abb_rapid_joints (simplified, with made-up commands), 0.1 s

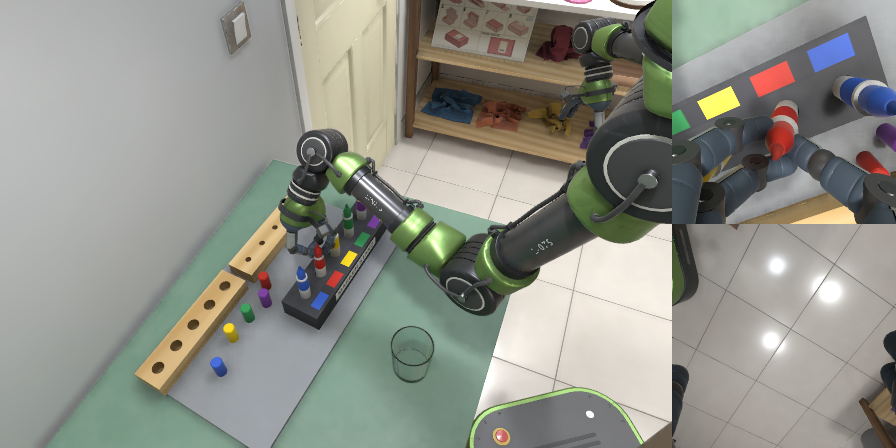R joints -3 55 20 2 -115 3, 657 -189 83, 0 0 -100, 100 0 0, 126, tips 0 -75 146, 12 74 147, -12 74 147. L joints 37 16 95 -37 -101 -122, 420 548 132, -9 -9 -99, -31 95 -6, 0, tips 0 9 143, 12 -15 146, -12 2 141. Torso joints 675. Base. Camera -204 573 935, 64 -8 -76, -20 -98 -8
T_ROB_R: MoveAbsJ [-3.0,55.0,19.6,2.1,-114.6,3.2], v10, fine, tool0;
T_ROB_R: g_MoveTo 126.1;
T_ROB_R: Set_thumb [0.0,-74.8,145.6];
T_ROB_R: Set_index [11.5,73.6,146.7];
T_ROB_R: Set_middle [-11.5,73.6,146.7];
T_ROB_L: MoveAbsJ [36.7,16.5,94.6,-37.0,-100.8,-121.6], v10, fine, tool0;
T_ROB_L: g_MoveTo 0.0;
T_ROB_L: Set_thumb [0.0,9.2,142.9];
T_ROB_L: Set_index [11.5,-14.9,145.7];
T_ROB_L: Set_middle [-11.5,2.4,141.4];
Set_torso [675.3];
Set_base [0.0,0.0,0.0];

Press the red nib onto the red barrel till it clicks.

T_ROB_R: MoveAbsJ [-3.2,57.0,15.8,2.1,-112.9,3.3], v200, fine, tool0;
T_ROB_L: MoveAbsJ [36.5,15.7,92.9,-36.8,-99.2,-120.2], v100, fine, tool0;
T_ROB_L: Set_thumb [0.0,-8.1,134.5];
T_ROB_L: Set_index [11.5,6.2,138.4];
T_ROB_L: Set_middle [-11.5,7.1,138.8];
Set_torso [673.5];
